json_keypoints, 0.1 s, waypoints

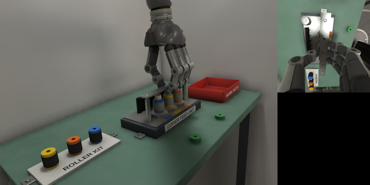R 621 -85 112, -5 -1 -100, -98 -21 5, 22, tips 0 -24 176, 30 21 178, 0 21 178, -30 21 178. Camera 180 319 276, 79 -54 -30, -58 -81 -9
{"arm": {"points": [627.4, -83.4, 232.1, 641.3, -80.7, 111.2, 600.8, -89.5, 113.5], "thumb": [0.0, -23.7, 175.6], "index": [30.3, 21.2, 177.9], "middle": [0.0, 21.1, 177.8], "ring": [-30.3, 21.0, 177.8]}}

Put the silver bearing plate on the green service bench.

{"arm": {"points": [627.5, -83.3, 241.0, 634.2, -82.2, 120.5, 608.0, -87.9, 121.9], "thumb": [0.0, -14.2, 172.3], "index": [30.3, 16.2, 175.9], "middle": [0.0, 16.1, 176.1], "ring": [-30.3, 15.9, 176.2]}}
